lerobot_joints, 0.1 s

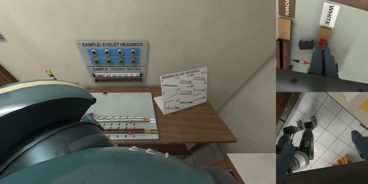R joints 168 73 -125 120 -51 115 -131, 267 -329 491, 0 0 -100, 0 -100 0, 110. L joints 83 127 -125 104 88 -49 -74, 88 584 66, 4 -4 -100, 76 65 0, 3. Torso joints 484. Base. Head 40 43. Camera 93 53 618, 56 47 -68, 64 -77 0
{"right_j1.pos": 168.2, "right_j2.pos": 73.1, "right_j3.pos": -124.6, "right_j4.pos": 120.3, "right_j5.pos": -50.6, "right_j6.pos": 115.3, "right_j7.pos": -130.5, "right_grip.pos": 100, "left_j1.pos": 83.4, "left_j2.pos": 127.1, "left_j3.pos": -124.8, "left_j4.pos": 103.6, "left_j5.pos": 87.7, "left_j6.pos": -48.9, "left_j7.pos": -74.3, "left_grip.pos": 3, "t1.pos": 484.2, "forward.pos": 0.0, "left.pos": 0.0, "turn_left.pos": 0.0, "pan.pos": 39.9, "tilt.pos": 42.9}

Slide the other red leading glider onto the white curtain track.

{"right_j1.pos": 168.2, "right_j2.pos": 73.1, "right_j3.pos": -124.6, "right_j4.pos": 120.3, "right_j5.pos": -50.6, "right_j6.pos": 115.2, "right_j7.pos": -130.5, "right_grip.pos": 100, "left_j1.pos": 83.2, "left_j2.pos": 126.8, "left_j3.pos": -124.8, "left_j4.pos": 104.5, "left_j5.pos": 87.1, "left_j6.pos": -48.8, "left_j7.pos": -72.9, "left_grip.pos": 0, "t1.pos": 484.2, "forward.pos": 0.0, "left.pos": 0.0, "turn_left.pos": 0.0, "pan.pos": 39.8, "tilt.pos": 42.9}
